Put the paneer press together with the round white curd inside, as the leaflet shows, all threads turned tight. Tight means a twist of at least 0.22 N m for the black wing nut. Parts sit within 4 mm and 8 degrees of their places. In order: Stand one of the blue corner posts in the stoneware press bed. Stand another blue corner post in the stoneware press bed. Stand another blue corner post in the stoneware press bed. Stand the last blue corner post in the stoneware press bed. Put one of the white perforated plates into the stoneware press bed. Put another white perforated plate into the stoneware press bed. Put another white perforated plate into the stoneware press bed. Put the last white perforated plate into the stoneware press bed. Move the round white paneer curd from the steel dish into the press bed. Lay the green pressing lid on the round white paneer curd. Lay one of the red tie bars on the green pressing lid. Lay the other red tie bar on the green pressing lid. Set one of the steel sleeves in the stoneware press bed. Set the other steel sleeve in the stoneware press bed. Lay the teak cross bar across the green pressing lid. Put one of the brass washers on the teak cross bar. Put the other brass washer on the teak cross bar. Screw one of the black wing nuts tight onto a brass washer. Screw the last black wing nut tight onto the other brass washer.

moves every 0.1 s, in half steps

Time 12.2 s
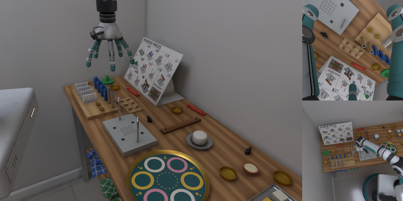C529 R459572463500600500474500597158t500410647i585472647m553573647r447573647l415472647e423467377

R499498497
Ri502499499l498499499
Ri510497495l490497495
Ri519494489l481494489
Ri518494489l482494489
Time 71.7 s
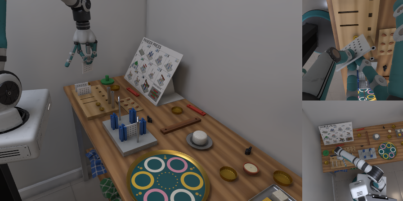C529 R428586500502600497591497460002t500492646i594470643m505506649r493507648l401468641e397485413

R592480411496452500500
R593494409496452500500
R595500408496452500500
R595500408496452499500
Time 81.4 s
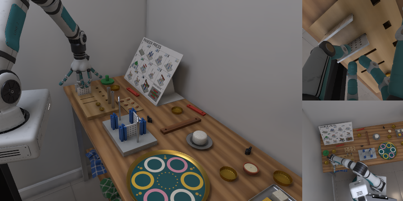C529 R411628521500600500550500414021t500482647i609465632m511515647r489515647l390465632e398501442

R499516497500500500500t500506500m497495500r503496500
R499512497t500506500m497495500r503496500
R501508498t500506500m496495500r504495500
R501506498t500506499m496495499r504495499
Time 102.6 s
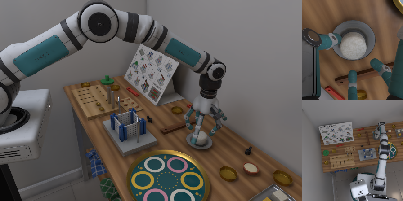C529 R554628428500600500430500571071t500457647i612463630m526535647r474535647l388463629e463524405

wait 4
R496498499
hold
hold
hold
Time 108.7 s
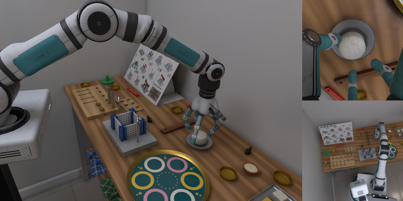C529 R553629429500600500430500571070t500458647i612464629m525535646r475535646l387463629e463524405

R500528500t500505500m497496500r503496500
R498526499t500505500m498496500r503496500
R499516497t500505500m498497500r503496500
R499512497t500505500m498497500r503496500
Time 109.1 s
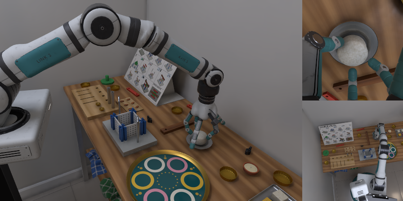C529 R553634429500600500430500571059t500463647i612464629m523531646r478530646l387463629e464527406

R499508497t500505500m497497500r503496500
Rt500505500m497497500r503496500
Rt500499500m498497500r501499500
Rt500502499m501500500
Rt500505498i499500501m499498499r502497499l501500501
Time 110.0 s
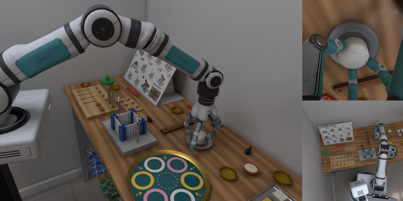C529 R553636429500600500430500571049t500469646i606465634m520527646r481527647l394466635e465527406

R498488499t500506498i494502505l506502505
R498470499i494502504m497496499r503495498l506502504
R499438497i494502504
R497406497i494502504l503501502
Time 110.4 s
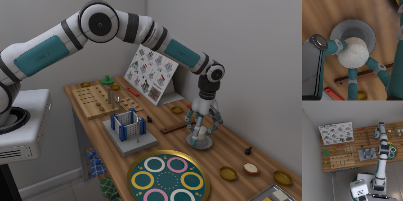C529 R553627429500600500430500571048t500470646i600467639m519527646r481526646l401468640e463524405

R481388499i493502504l505502503
R458388503
R428410509i495502503
R399440512i495502503r503496498l503501502
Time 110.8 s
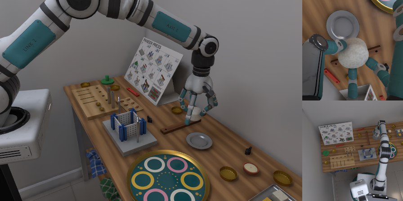C529 R542606430501600500430500571047t500470646i593470643m519527646r482526646l405469643e452509404

R381468514
R376486516
R374496516
R374500516
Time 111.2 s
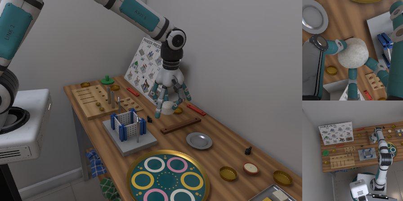C529 R515604433501600500430501571046t500470646i590471645m519526646r482525646l407470644e433494402

R374500516t500505498m497496498r503496498l500500499
R374500516499498502500
R379508513
R384520513m497497499r503496499l503501501
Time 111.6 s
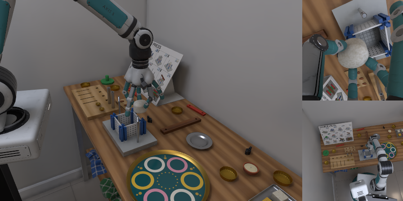C529 R488606437501600499429501571046t500471646i590471645m519526646r482525646l407470643e415486399

R410530510
R449534504
R480528501
hold
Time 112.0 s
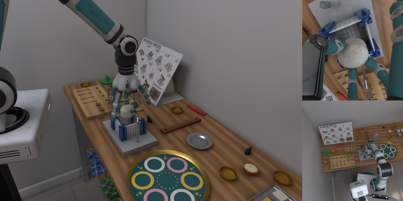C529 R478612438500600499429501571045t500471646i590471645m519526646r482525646l410471644e410484399

R499500497502500501500
hold
hold
R501506498
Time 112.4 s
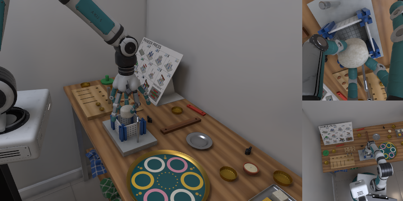C529 R478612438500600500429500571045t500471646i590471645m519526646r482525646l410471644e410484399

R501520498
R501536498
R501546496
R500542496
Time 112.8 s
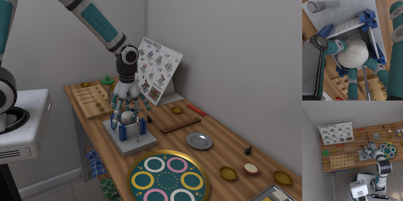C529 R479621438500600500429500571045t500471646i590471645m519526646r482525646l410471644e415486401

R499528497
R496514499
hold
R499498497
hold
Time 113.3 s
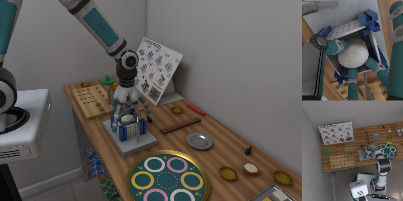C529 R479624438500600500429500571045t500471646i590471645m519526646r482525646l410471644e418487403

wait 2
Rt500503499r502497499
Rt500501500m499499500r501499500
Rt500499500m500501500r500501500
Rm501501500r500501500
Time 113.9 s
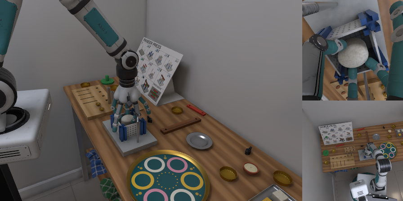C529 R479624438500600500429500571047t500470646i590471645m519527646r482526647l410471644e418487403

Rt500499500r499501500
Rt500497500i504499498m502502500r498502500l496499498
Rt500495500i513496492m502503500r497503500l487496492
Rt500495500i513496492l484495490
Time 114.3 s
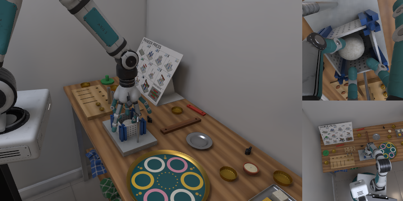C529 R479624438500600500429500571051t500467646i594470643m520528646r480527646l406470642e418487403

Ri513496491r498502500l485495490
Ri512496491l489496492
hold
hold
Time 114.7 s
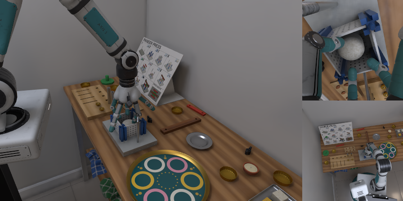C529 R479624438500600500429500571056t500464646i610464632m521529646r479529646l390464631e418487403

R499484497i503499497m500499500l497499497
R503466497t500502500m499498500r502498500l498499498
R526450495502512501500t500507498i499500501m497495499r504494498l503501502
R548450493502528501500t500500501i501499499m500500501r501500500l499500499
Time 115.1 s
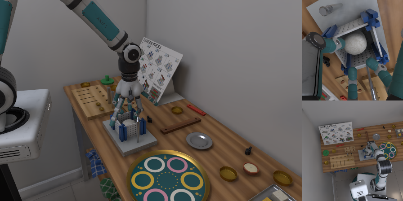C529 R482616438500600501434499575049t500468645i612464630m520527646r481526646l390464631e415486401

R556492494500552500500t500498501r499501501
R552538494498568499500i501500499r498503501l497499498
R532554495500556500500
R512546496500536500500
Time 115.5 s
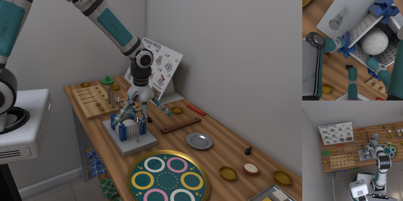C529 R492623437499600500469500595055t500465647i611464631m521528647r479528647l387463629e424490404

R501530498501516498500i502499498
R496518499501504498500
R497510497i502499498
R499508497
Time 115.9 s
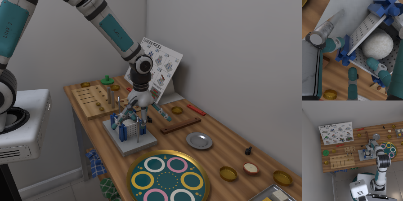C529 R491627437500600500474500596055t500465647i613463629m521528647r479529647l387463629e427492405

R497504497
R494502493
R492500493
R492500493
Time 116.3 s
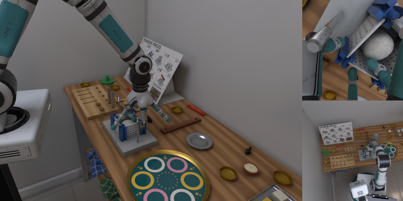C529 R491628436500600501474500596054t500465647i613463629m519528646r479529647l387463629e427492405

hold
R497498497m502501500
Rm503501500
hold
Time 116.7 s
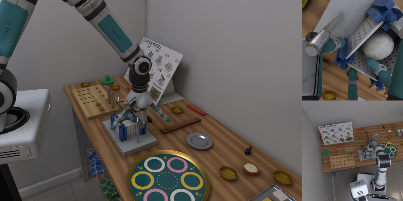C529 R490628436500600500473500596055t500465647i613463629m521529646r479529647l387463629e427491405

R499494497
R499478497
R499452497m500500501
R497416497500496500500m499500500
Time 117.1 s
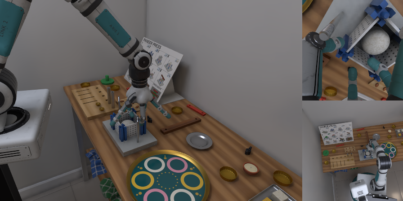C529 R490623436500600500473500596056t500465647i613463629m522529647r479529647l387463629e424490403

R492390493500492500500
R471388476500490500500
R447408458500488500500
R431470446499488502500
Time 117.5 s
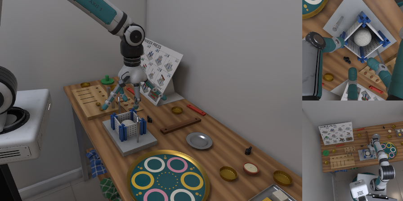C529 R483600430501600501465500594055t500465647i613463629m521529646r479529647l387463629e406483395

R428536442499490502500
R450588457499490502500
R476608478500490500500
R492596493500492500500
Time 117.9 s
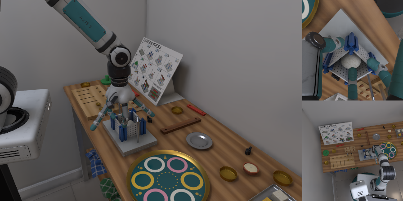C529 R474619422500600500458500591055t500465647i613463629m521529646r479529647l387463629e406483394

R497568497
R499538497500498500500
R499520497
R501510498
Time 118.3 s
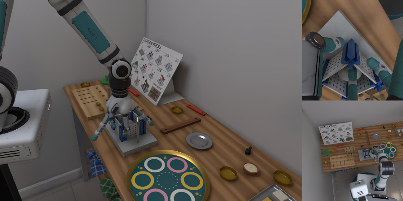C529 R474627422500600500457500590055t500465647i613463629m521529646r479529647l387463629e414485397

R498508499
R501504503
R502500505
hold
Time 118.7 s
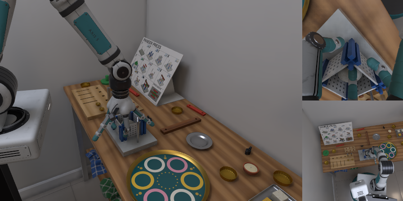C529 R474628423500600500457500590055t500465647i613463629m521529646r480528646l387463629e416486398

R500498500
hold
hold
R499478497t500502500m499499500r500499500
R498450499
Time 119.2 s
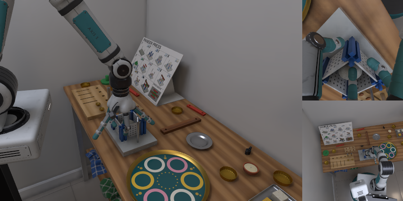C529 R474625424500600500457500590054t500465647i613463629m521529646r480528646l387463629e414485397

R497414503500502500500t500505498i499501501m498497499r502497499l501500501
R494392515502504501500t500502500i500501500m500499500r501500500l501500500
R486396548502504501500t500502500m499499500r501499500
R477418583504504501500t500505499i498501502m497496499r503496499l501500501
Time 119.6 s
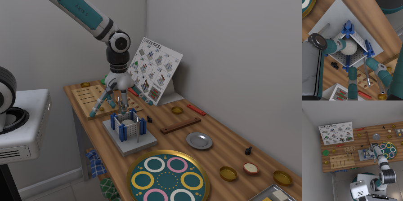C529 R472604431500600501460499591050t500469646i612464629m520527646r481527646l391464632e400482392

R469450608504506501500t500499500i500499499m500501500r499500500l497499497
R468478621504506501500m500500501r500500501
R466494626504504501500
R466500626504504501500
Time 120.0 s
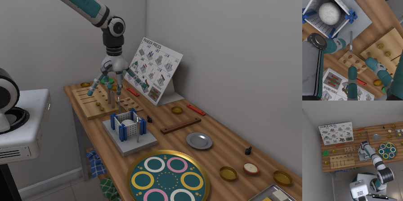C529 R465599457500600503463497593050t500468646i612463629m519527647r481526647l390464631e400482396

R466500626504506501500i501500500m500499500l497499497
R466500626506506502500i500500501
R464500626506506502500i500500501
R464500626506506502500
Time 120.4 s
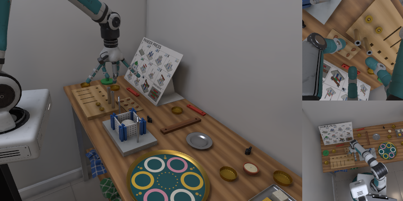C529 R457599485499600505468495594049t500467646i613463629m520526647r481526647l389464631e405485408

R466502628
R466502628504504501500i501500499
R466500626506506502500
R466500626506506500500
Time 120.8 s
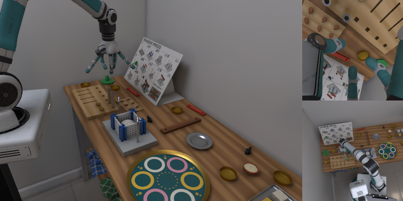C529 R449599513498600507471493595049t500467646i611464630m520526647r481526647l389464631e409491424

R465500624504506500500
R464500626504504501500
R464500626506504502500
R465500624506506502500
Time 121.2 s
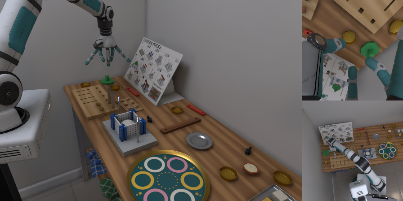C529 R441599541498600509475491596049t500467646i611464631m520526647r481526647l389464631e410503441

R467502618504506500500
R469508613504504500500
R471530602506504502500
R475556591506504502500
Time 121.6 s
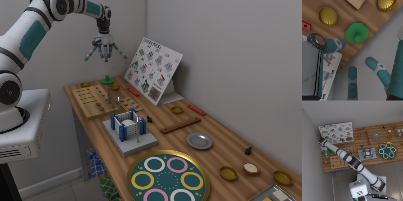C529 R435604565498599511479489597049t500467646i611464631m520526647r481526647l389464631e410521458

R481584566504506500500
R490608532504506500500
R496600509504504501500
R500572500504502501500
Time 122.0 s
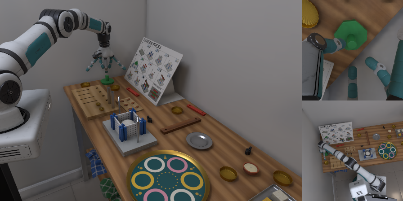C529 R433625572497599513482487598049t500467646i611464631m520526647r481526647l389464631e410538467

R499540497
R500516496
hold
R500496496
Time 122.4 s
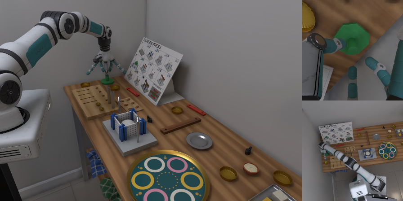C529 R433629572497599514482486597049t500467646i611464631m520526647r481526647l389464631e410540468

hold
hold
hold
R498508499t500501501m498498500r502498500l498500498
R497520501t500504501m496496500r503495500
